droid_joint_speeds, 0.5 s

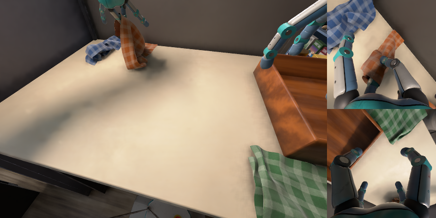R joints 65 45 -58 119 81 -100 -6, 368 -149 167, -1 0 -100, 0 100 0, 104, tips 0 -59 123, 59 0 123, 0 59 123, -59 0 123. L joints 64 48 -61 80 -122 69 47, 626 282 126, 44 2 -90, 90 2 44, 0, tips 0 6 125, 75 0 122, 0 -3 127, -82 0 119. Torso joints 526. Base. Head 14 49. Camera 152 19 267, 64 16 -75, 25 -97 0

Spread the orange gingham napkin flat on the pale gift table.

[0.00, 0.00, 0.00, 0.00, 0.00, 0.00, 0.00, 0.18, 0.000, 0.000, 0.000, 0.000, 0.000, 0.000, 0.000, 0.000, 0.000, 0.000, 0.000, 0.000, 0.12, 0.11, 0.08, 0.39, 0.05, 0.25, 0.23, 1.00, 0.000, 0.000, 0.000, 0.000, 0.000, 0.000, 0.000, 0.000, 0.000, 0.000, 0.000, 0.000, 0.000, 0.000, 0.000, 0.000, 0.00, 0.00]
